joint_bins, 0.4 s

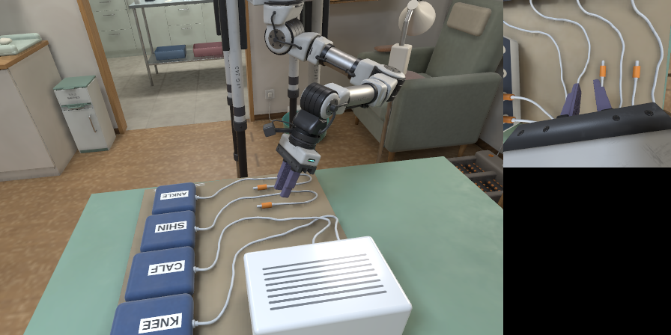R joints -48 73 82 109 98 79 21, 739 -139 87, 12 -40 -91, -98 -19 -5, 25. Torso joints 623. Base. Camera 1332 -296 574, -82 12 -57, 18 98 -6

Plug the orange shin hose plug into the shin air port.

126 125 134 134 119 131 167 57 128 128 128 128
